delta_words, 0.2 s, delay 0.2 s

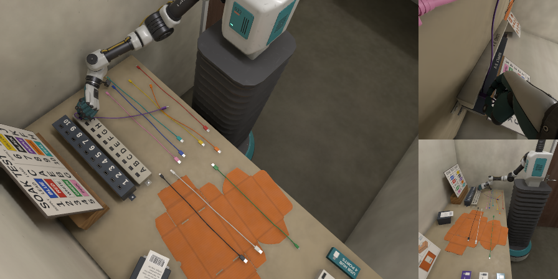R -433 1164 596, -72 36 -60, 63 -2 -77, 0, tips 17 39 106, 19 55 107, 7 44 67, -10 42 60, -21 40 54. Base. Camera 2041, 10 91 40, 99 -11 0

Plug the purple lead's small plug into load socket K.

R right 1 down 1 away 1 tipaway 0 open 6t500494501i499507500m500499505r500498506l500499504 B500500500
